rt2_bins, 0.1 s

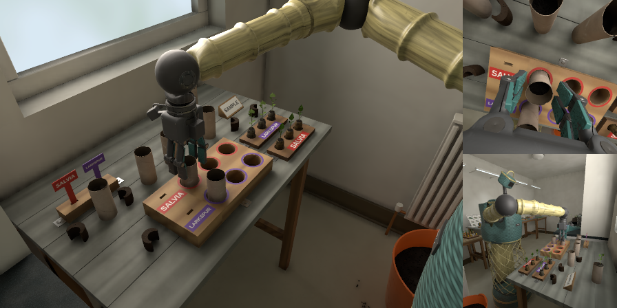R 712 38 952, 0 0 -100, 5 -100 0, 59. Camera 258 434 1451, 49 -61 -62, -78 -62 0

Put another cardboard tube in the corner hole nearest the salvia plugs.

0 128 128 130 128 128 128 120
